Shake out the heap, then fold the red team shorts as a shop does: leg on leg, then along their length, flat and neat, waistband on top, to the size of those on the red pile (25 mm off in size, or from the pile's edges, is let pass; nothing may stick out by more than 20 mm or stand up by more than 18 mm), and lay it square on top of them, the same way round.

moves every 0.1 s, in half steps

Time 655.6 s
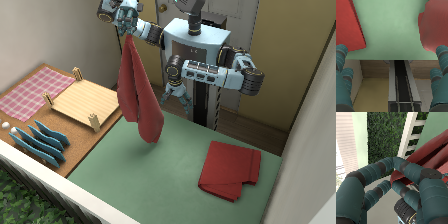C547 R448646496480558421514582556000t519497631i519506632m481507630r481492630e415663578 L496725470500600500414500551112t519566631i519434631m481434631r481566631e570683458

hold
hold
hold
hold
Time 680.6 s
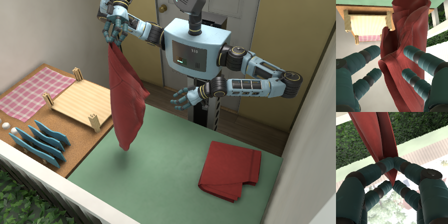C547 R437645481480557420580463453000t519497631i519506632m481507630r481493630e415663573 L494726477417553519471488405030t519523630i519477630m481477630r481523630e617703472

R490498496 L457480516504480507500i500497501m500497501r500503501e471486475
R489498494 L457478516504478507500e468480475
R489496494 L457478516506478506500i500499500m500499500
R489496494 L457478516506478506500
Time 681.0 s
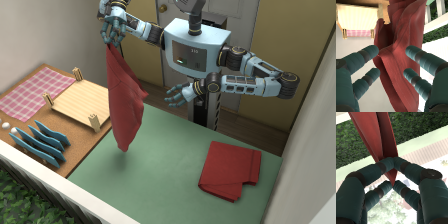C547 R435645480480557420580462453000t519497631i519506632m481507630r481493630e415663573 L487723478414550510483490402034t519525631i519475631m481475631r481525631e612701468

R490498496 L457478516506478506500
R490498496 L457478516506478509500
R489498494 L456478518506478509500
R489498494 L456478518506478509500
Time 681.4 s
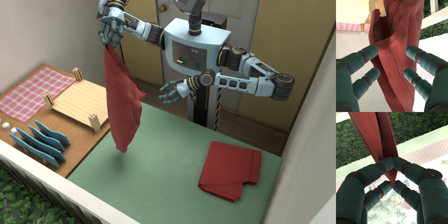C547 R434645478480557420580463453000t519497631i519506632m481507630r481493630e415663572 L480720480412547501495492400035t519525631i519474631m481474631r481525631e605698464

R489498494 L456478518506478506500
R490498496 L457478516506478506500
R492498494 L459478515507478507500
R492498494 L462480515506480509500e438492479
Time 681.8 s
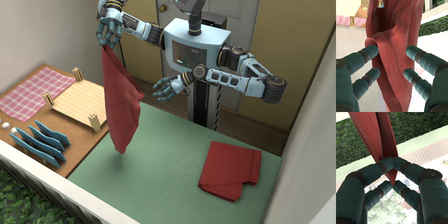C547 R432645477480557421580463453000t519497631i519506632m481507630r481493630e415663572 L474716482411544492506495400035t519525631i519474631m481474631r481525631e595697459

R493498496 L466482514504482507500
R494498497 L467484512503484506500
R494498497 L472486511504486504500
R496496499 L474486511504486504500
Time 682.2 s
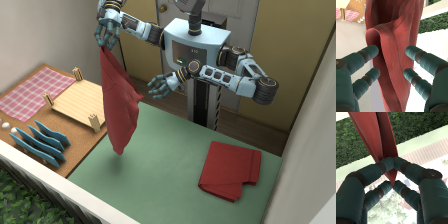C547 R430645476480557420580462453000t519497631i519506632m481507630r481493630e415664571 L468714483410542485515498401035t519525631i519474631m481474631r481525631e586696457

R496496499 L477488511503488503500
R499496499 L481488510501490504500
R499498499 L483490508501492504500
L487492507501492501500
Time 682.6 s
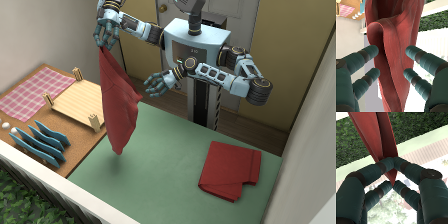C547 R429645475480557420580463453000t519497631i519506632m481507630r481493630e415664571 L465712484411541481521500402035t519525631i519474631m481474631r481525631e580695456

R500498500
hold
hold
hold
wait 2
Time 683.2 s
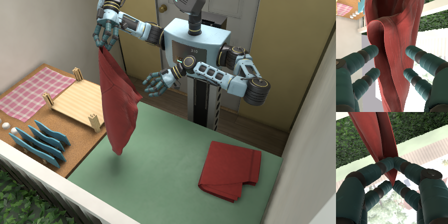C547 R429645475480557420580462453000t519497631i519506632m481507630r481493630e415664571 L464712485411541479523500403035t519525631i519474631m481474631r481525631e577695455

hold
hold
L504498501
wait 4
L487510501
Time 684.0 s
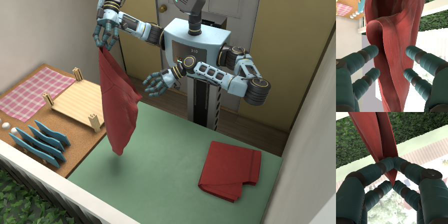C547 R429645475480557420580462453000t519497631i519506632m481507630r481493630e415664571 L464712484411541479522500403035t519525631i519474631m481474631r481525631e578695455

L473522501e465530495
L458532499e453542492
L452534499e451552492
L451532495e453550495
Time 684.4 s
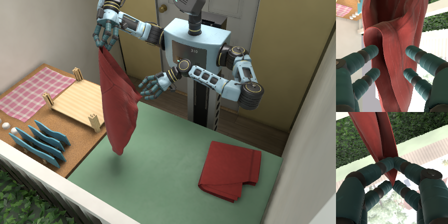C547 R429645475480557420580463453000t519497631i519506632m481507630r481493630e415664570 L458717484411541480522500403035t519525631i519474631m481474631r481525631e572699454

L455530494e456544498
L461526488e467532501
L466520482
L472516480
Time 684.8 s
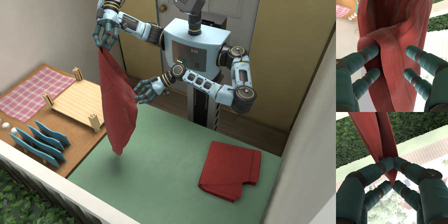C547 R429645475480557420580462453000t519497631i519506632m481507630r481493630e415664570 L451721482411541479523500403035t519525631i519474631m481474631r481525631e566705454

L478512480
R503498503 L485508487
L493504493
hold
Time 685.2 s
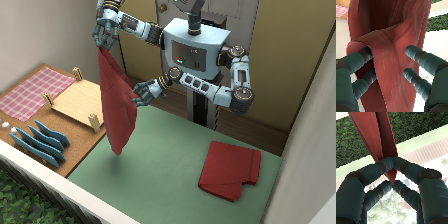C547 R429645475480557420580462453000t519497631i519506632m481507630r481493630e415664571 L448722479411541479522500403035t519525631i519474631m481474631r481525631e564706454

Li500501500m500501500r500499500
Lt500496499i500507498m500507498r500493498
L503498503t500499500i500501500m500501500r500499500
Lt500495499i500507498m500507498r500493498
Lt500497501i500502501m500502501r500499501
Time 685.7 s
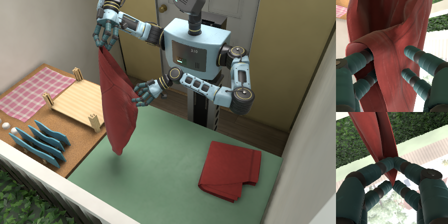C547 R429645475480557420580462453000t519497631i519506632m481507630r481493630e415664571 L448722479411541479522500403028t519523631i519478630m481478630r481522630e564707455

Lt500496499i500506499m500506499r500494499
L503498503t500501501i500499501m500499501r500501501
Lt500500501
Lt500500501i500498501m500498501r500502501
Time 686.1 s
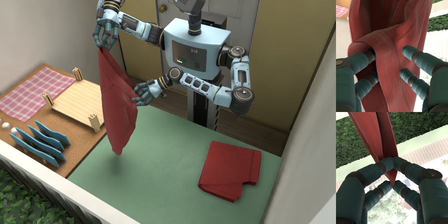C547 R429645475480557420580462453000t519497631i519506632m481507630r481493630e415664571 L448722480411541479522500403024t519520631i519480631m481480631r481520631e564707455

Lt500496499i500506499m500506499r500494499
L503498503t500498499i500502500m500502500r500498500
Lt500495498i500506498m500506498r500494498
Lt500497501i500502501m500502501r500498501
L501500504t500496499i500506498m500506498r500494498
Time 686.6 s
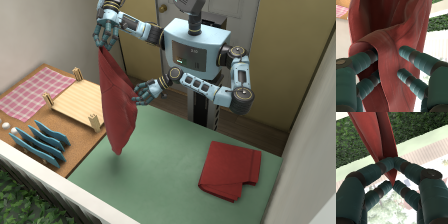C547 R429645475480557420580462453000t519497631i519506632m481507630r481493630e415664571 L448722480411541479522500403015t519516630i519485630m481485630r481515630e564707455

Lt500500501i500500501m500500501r500500501
hold
hold
Lt500499500
L503498503t500496498i500505498m500505498r500495498
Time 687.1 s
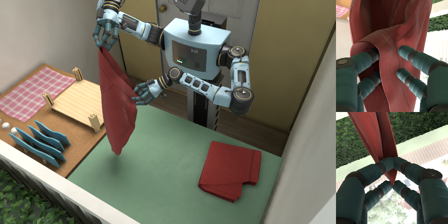C547 R429645475480557420580462453000t519497631i519506632m481507630r481493630e415664571 L448722480411541479522500403014t519516631i519485631m481485631r481515631e564707455

Lt500499500i500501500m500501500r500499500
Lt500496499i500507498m500507498r500493498
Lt500493497i500512495m500512495r500488495
Lt500501501i500498501m500498501r500502501
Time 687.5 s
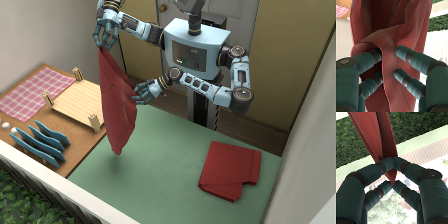C547 R429645475480557420580462453000t519497631i519506632m481507630r481493630e415664571 L448722480411541479522500403002t519510629i519492629m481492629r481508629e564707455

Lt500499500i500501500m500501500r500498500
L503498503t500494498i500509496m500510496r500490496
Lt500486494i500520490m500520490r500480490
hold
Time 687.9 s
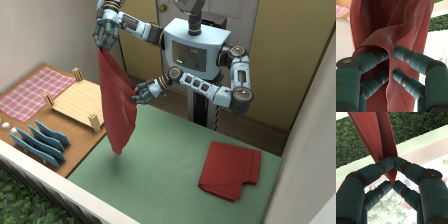C547 R429645475480557420580462453000t519497631i519506632m481507630r481493630e415664571 L448722480411541479522500403000t519509629i519493628m481492629r481508629e564707455

Lt500487493i500520489m500521488r500479488
Lt500482490i500526483m500527482r500472482
L501500504t500481489i500527482m500528481r500471481
Lm500529481
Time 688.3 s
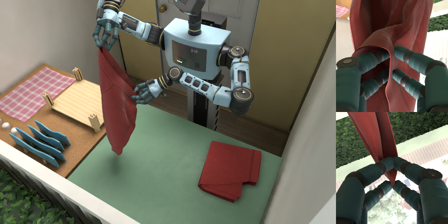C547 R429645475480557420580462453000t519497631i519506632m481507630r481493630e415664571 L448722480411541479522500403000t518509629i519494628m481493629r481507629e563707455

Li500528482
hold
hold
hold
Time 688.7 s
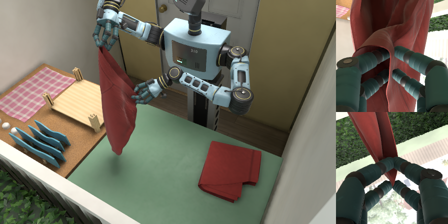C547 R429645475480557420580462453000t519497631i519506632m481507630r481493630e415664571 L448722481411541479522500403000t518509629i519494628m481493629r481507629e563707455

hold
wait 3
R503498506500498503500 L507494499497500500500
R503500509501496507500 L511492495496500499500
R503500511504494510500 L516488490493502496500
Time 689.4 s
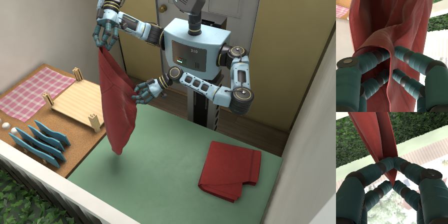C547 R429645475480557420580463453000t519497631i519506632m481507630r481493630e414664571 L448722480411541479522499403000t518509629i519494629m481493629r481507629e564706455

R503500514505492514500 L519484488492502491500
R503500517507490516500 L523480486490502490500
R501502518508488520500 L526478483489500489500e517466500
R501504521510486521500 L529474484486500488500e523458500
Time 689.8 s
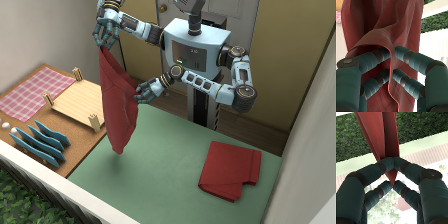C547 R429646477479558421585472456000t519497631i519506632m481507630r481493630e414664572 L451719478413544478521493403000t519509629i519494629m481493629r481507629e566703454

R501506524509484524500 L531472481483500486500e525458500
R500506525512484527500 L536468479482502484500e525460503
R500506528512482530500 L539466477480502483500e527460505
R500508528514480531500 L540462475479502481500
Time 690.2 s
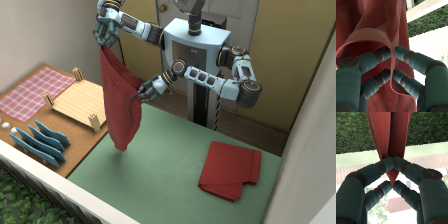C547 R428647481478559423592486463000t519497631i519506632m481507630r481493630e413665574 L456715474417549474520483404000t519509629i519494629m481493629r481507629e570696455

R498508530514478534500 L541460477478502480500
R498510530514478534500 L541458477476502478500
R498510530515478536500 L541456477476502478500
R498510530515478536500 L541456477478502480500
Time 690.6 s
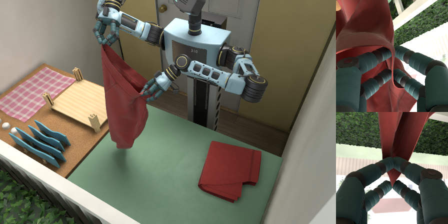C547 R427649485476561424596506473000t519497631i519506632m481507630r481493630e412666576 L462709470422554469516469406000t519509629i519494629m481493629r481507629e574690456

R500510528515478536500 L541456477478502480500
R501510527515478536500 L541456479478502480500
R500512525515480536500 L540456481476502478500
R500512525515480536500e498504518 L538454482476502478500
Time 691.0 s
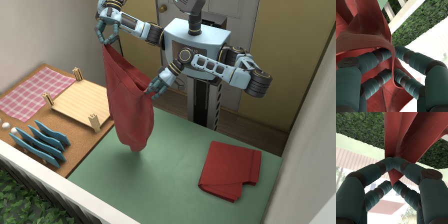C547 R427651489473562426596526486000t519497631i519506632m481507630r481493630e411667579 L469703466428558463511457411000t519509629i519494629m481493629r481507629e578685457

R498512527514478534500 L537454484476502478500e511464514
R498512527515478533500 L536452485478502480500
R498514524516478534500 L537452486478502480500
R498514521516478534500 L536452488478500480500
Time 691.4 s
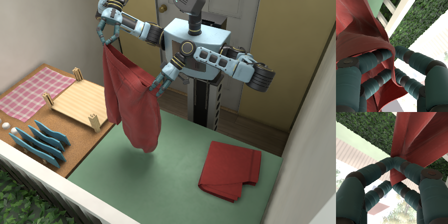C547 R426653493470562428590544500000t519497631i519506632m481507630r481493630e411668582 L474696463434561457504445417000t519509629i519494628m481493629r481507629e580680460

R498514521515478536500 L537452489478500480500
R498514521514478534500 L538450491475502480500
R500516523514478534500 L537450492476502478500
R498516521515478536500 L538448494476502478500
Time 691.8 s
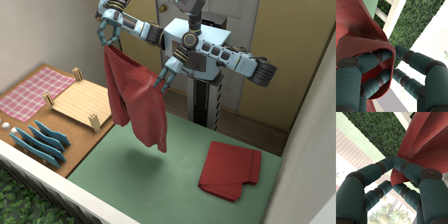C547 R425656496467561429579559514000t519497631i519506632m481508630r481493630e410669584 L480688461440562449497435424000t519509629i519494628m481493629r481507629e581675462

R498518521515478536500 L538448496478502480500
R498518521515480536500 L538448496478502480500
R500518520514480534500 L538448496476502481500
R498518518515480533500 L538448499476502481500
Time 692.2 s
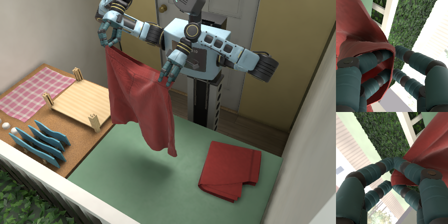C547 R425659499463560429564572527000t519497631i519506632m481508630r481493630e409671586 L485680460447562443488427432000t519509629i519494628m481493629r481507629e582671464

R500518517515480533500 L537448501478500480500
R500516517514480531500 L534450501479500481500
R500514514512482530500 L531452503480500483500
R500514514511484526500 L528458503482502484500
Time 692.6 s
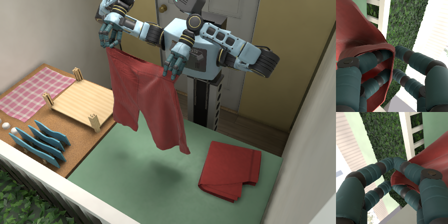C547 R424662501460559430548579539000t519497631i519506632m481508630r481493629e408674589 L491673460453560436480422441000t519509629i519494628m481493629r481507629e582667466

R500512511511486523500 L525462503485502487500e505478517
R501512510508488520500 L523468503486500488500
R500508508508488517500 L520472503487500490500
R501508507505490514500 L518474505489500491500
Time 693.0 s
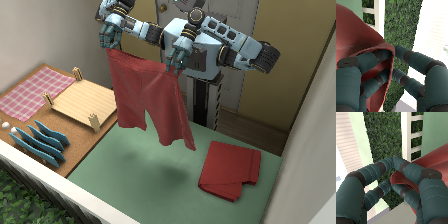C547 R424664502459558430535581546000t519497631i519506632m481508630r481493629e407675590 L494667460456558432474419448000t519509629i519494628m481493629r481507629e583664469

R501506507505492511500 L514480503
L510486504494500497500
L506492503
hold
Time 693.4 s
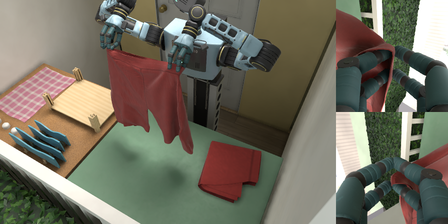C547 R423665503458557429530582549000t519497631i519506632m481508630r481493629e407676591 L496665460458557430472418450000t519509629i519494628m481493629r481507629e583663470

L504498501499500499500
hold
hold
hold
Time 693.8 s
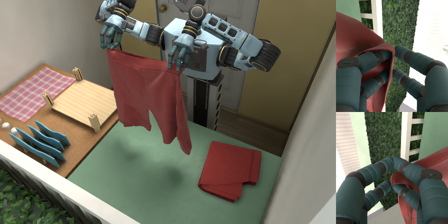C547 R423665503458557429530582549000t519497631i519506632m481508630r481493629e407676591 L496665460458557429471418451000t519509629i519494628m481493629r481507629e583663470

hold
hold
hold
hold
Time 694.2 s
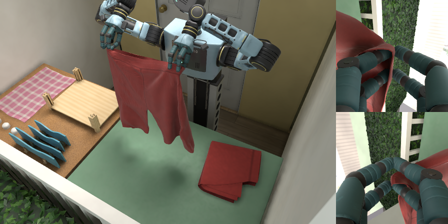C547 R423665503458557429530582549000t519497631i519506632m481508630r481493629e407676591 L496665460458557429471418451000t519509629i519494628m481493629r481507629e583663470

hold
hold
hold
hold
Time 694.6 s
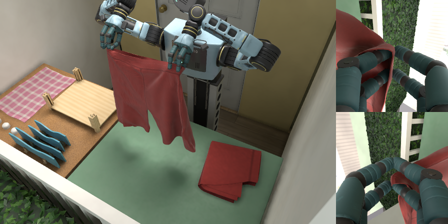C547 R423665503458557429530582549000t519497631i519506632m481508630r481493629e407676591 L496665460458557429471418451000t519509629i519494628m481493629r481507629e583663470

hold
hold
hold
hold
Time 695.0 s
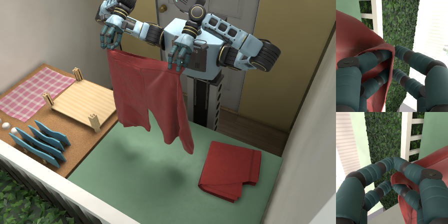C547 R423665503458557429530582549000t519497631i519506632m481508630r481493629e407676591 L496665460458557429471418451000t519509629i519494628m481493629r481507629e583663470

hold
hold
hold
hold
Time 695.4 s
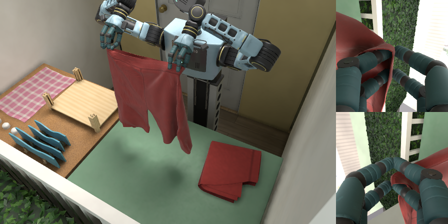C547 R423665503458557429530582549000t519497631i519506632m481508630r481493629e407676591 L496665460458557429471418451000t519509629i519494628m481493629r481507629e583663470

hold
hold
hold
hold
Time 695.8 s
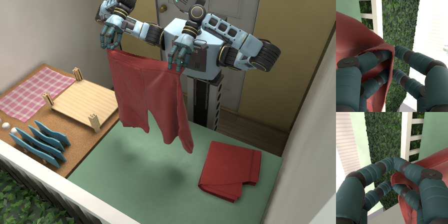C547 R423665503458557429530582549000t519497631i519506632m481508630r481493629e407676591 L496665460458557429471418451000t519509629i519494628m481493629r481507629e583663470

hold
hold
hold
hold
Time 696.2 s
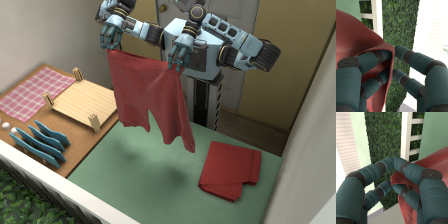C547 R423665503458557429530582549000t519497631i519506632m481508630r481493629e407676591 L496665460458557429471418451000t519509629i519494628m481493629r481507629e583663470

hold
hold
hold
hold
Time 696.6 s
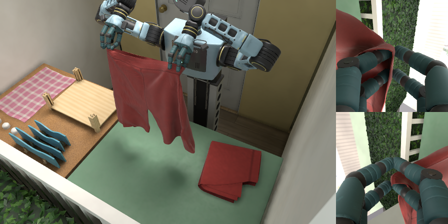C547 R423665503458557429530582549000t519497631i519506632m481508630r481493629e407676591 L496665460458557429471418451000t519509629i519494628m481493629r481507629e583663470

hold
hold
hold
hold
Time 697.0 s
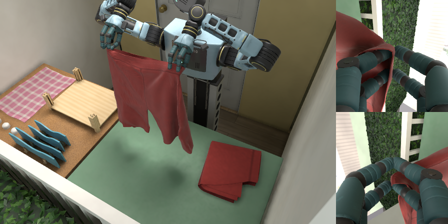C547 R423665503458557429530582549000t519497631i519506632m481508630r481493629e407676591 L496665460458557429471418451000t519509629i519494628m481493629r481507629e583663470

hold
hold
hold
R495430486e517462475 L490430487
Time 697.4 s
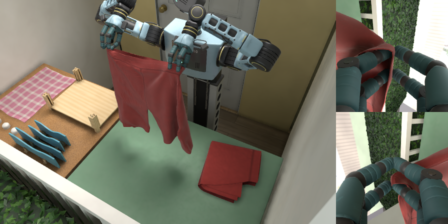C547 R423665503458557429530582549000t519497631i519506632m481508630r481493629e407676591 L496665460458557429471418451000t519509629i519494628m481493629r481507629e583663470

R491390476500500503500e529440458 L483388477
R504472499e507482493 L497472503
R525610534e481554549 L521608539500502500500
R522600531 L521598533
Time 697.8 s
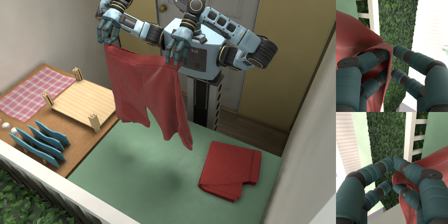C547 R423660502458557430529582549000t519497631i519506632m481508630r481493629e408673589 L494660459458557430471418450000t519509629i519494628m481493629r481507629e581661471

R497462494 L497462494
R488396476 L488396476
R503496500e500496497 L503496500
R522606529e481552549 L522606529
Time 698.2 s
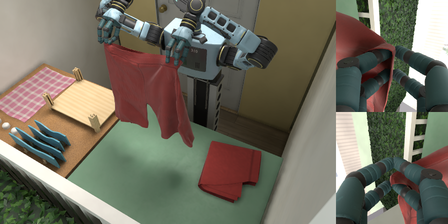C547 R423657501458557430529582549000t519497631i519506632m481507630r481493629e409672588 L494657459458558430470418450000t519509629i519494629m481493629r481507629e580661471

R511544514e491522522 L511542514
R490408481e522454462 L490408481
R490420484 L490422484
R512556516 L512558516e517514492
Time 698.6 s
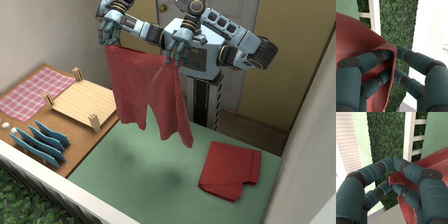C547 R423657502458557429529582549000t519497631i519506632m481507630r481493629e409671588 L494657459458558430471418450000t519509629i519494629m481493629r481507629e580660471

R523628533 L523630533
R512568519 L514568517
R500486500 L501484499
R495454489 L496454487
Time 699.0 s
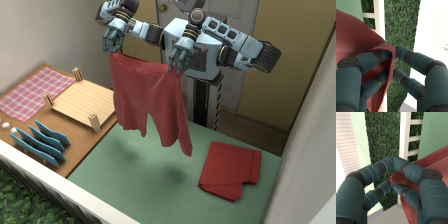C547 R424668504458556429528583549000t519497631i519506632m481508630r481493629e406677593 L496668462458557430471418451000t519508629i519494629m481493629r481507629e583664469

hold
hold
hold
hold
